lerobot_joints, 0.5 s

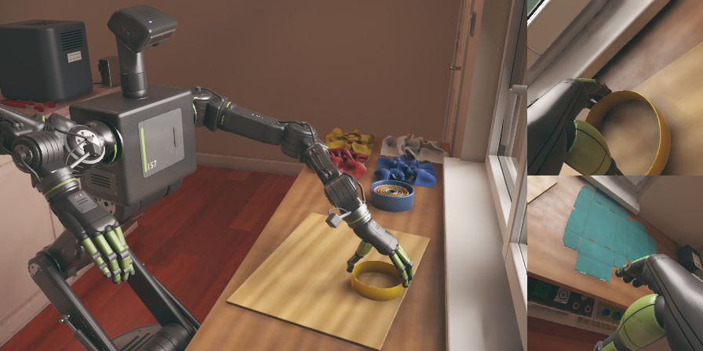R joints 39 136 -43 134 110 -35 14, 301 -412 235, 0 0 -100, 100 0 0, 96, tips 15 -12 123, 21 106 124, 4 106 125, -13 107 122, -28 104 102. L joints 75 17 -85 65 45 -62 60, 659 80 37, 2 -1 -100, -100 -5 -2, 96, tips 15 20 118, 21 -113 120, 4 -113 121, -12 -110 120, -28 -108 100. Torso joints 321. Base. Camera 949 -957 728, -46 80 -38, 87 50 -1
{"right_j1.pos": 38.5, "right_j2.pos": 135.6, "right_j3.pos": -42.6, "right_j4.pos": 134.3, "right_j5.pos": 110.2, "right_j6.pos": -34.6, "right_j7.pos": 14.5, "right_grip.pos": 100, "right_thumb_x.pos": 14.9, "right_thumb_y.pos": -12.0, "right_thumb_z.pos": 123.1, "right_index_x.pos": 21.1, "right_index_y.pos": 105.6, "right_index_z.pos": 124.2, "right_middle_x.pos": 3.9, "right_middle_y.pos": 106.3, "right_middle_z.pos": 125.3, "right_ring_x.pos": -12.5, "right_ring_y.pos": 106.7, "right_ring_z.pos": 121.6, "right_little_x.pos": -28.2, "right_little_y.pos": 104.3, "right_little_z.pos": 102.2, "left_j1.pos": 75.3, "left_j2.pos": 17.3, "left_j3.pos": -84.8, "left_j4.pos": 65.0, "left_j5.pos": 44.8, "left_j6.pos": -62.3, "left_j7.pos": 60.1, "left_grip.pos": 100, "left_thumb_x.pos": 15.2, "left_thumb_y.pos": 20.4, "left_thumb_z.pos": 117.9, "left_index_x.pos": 21.1, "left_index_y.pos": -113.2, "left_index_z.pos": 119.7, "left_middle_x.pos": 3.9, "left_middle_y.pos": -113.1, "left_middle_z.pos": 121.3, "left_ring_x.pos": -12.4, "left_ring_y.pos": -109.7, "left_ring_z.pos": 120.3, "left_little_x.pos": -28.1, "left_little_y.pos": -107.6, "left_little_z.pos": 100.0, "t1.pos": 320.8, "forward.pos": 0.0, "left.pos": 0.0, "turn_left.pos": 0.0}

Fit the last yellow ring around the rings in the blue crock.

{"right_j1.pos": 38.5, "right_j2.pos": 135.6, "right_j3.pos": -42.5, "right_j4.pos": 134.3, "right_j5.pos": 110.2, "right_j6.pos": -34.6, "right_j7.pos": 14.5, "right_grip.pos": 100, "right_thumb_x.pos": 14.9, "right_thumb_y.pos": -12.0, "right_thumb_z.pos": 123.1, "right_index_x.pos": 21.1, "right_index_y.pos": 105.6, "right_index_z.pos": 124.2, "right_middle_x.pos": 3.9, "right_middle_y.pos": 106.3, "right_middle_z.pos": 125.3, "right_ring_x.pos": -12.6, "right_ring_y.pos": 106.7, "right_ring_z.pos": 121.6, "right_little_x.pos": -28.2, "right_little_y.pos": 104.3, "right_little_z.pos": 102.2, "left_j1.pos": 79.3, "left_j2.pos": 20.7, "left_j3.pos": -83.0, "left_j4.pos": 70.2, "left_j5.pos": 48.0, "left_j6.pos": -67.3, "left_j7.pos": 59.1, "left_grip.pos": 100, "left_thumb_x.pos": 13.6, "left_thumb_y.pos": 12.6, "left_thumb_z.pos": 120.7, "left_index_x.pos": 21.0, "left_index_y.pos": -105.8, "left_index_z.pos": 122.6, "left_middle_x.pos": 3.9, "left_middle_y.pos": -107.7, "left_middle_z.pos": 123.2, "left_ring_x.pos": -12.5, "left_ring_y.pos": -107.5, "left_ring_z.pos": 121.3, "left_little_x.pos": -28.1, "left_little_y.pos": -104.4, "left_little_z.pos": 102.1, "t1.pos": 320.8, "forward.pos": -0.1, "left.pos": 0.0, "turn_left.pos": 0.0}
